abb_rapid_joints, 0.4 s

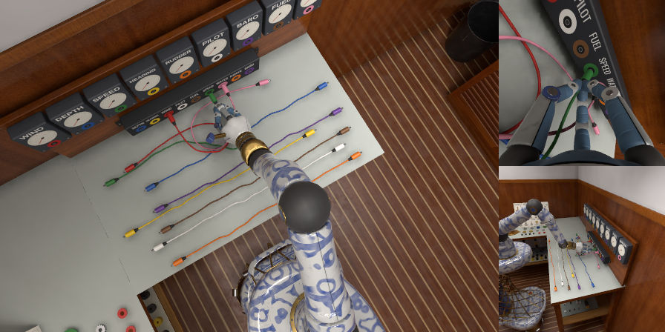R joints 13 51 4 108 -17 -44 62, 717 -54 915, 91 7 -41, 28 -84 47, 0, tips 0 -7 148, 3 3 147, -7 5 149. Torso joints 561. Base. Camera 342 50 2018, 16 -9 -98, -50 -87 0
MoveAbsJ [13.2,50.8,4.5,108.0,-17.5,-44.4,62.3], vmax, fine, tool0;
g_MoveTo 0.0;
Set_thumb [0.0,-7.0,148.4];
Set_index [3.5,2.8,147.1];
Set_middle [-6.9,4.7,148.5];
Set_torso [561.4];
Set_base [0.0,0.0,0.0];

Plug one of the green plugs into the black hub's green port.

MoveAbsJ [11.5,59.1,4.3,107.4,-10.2,-65.5,56.7], vmax, fine, tool0;
g_MoveTo 62.2;
Set_thumb [0.0,31.4,116.3];
Set_index [-36.0,-20.5,99.6];
Set_middle [36.2,-20.7,98.5];
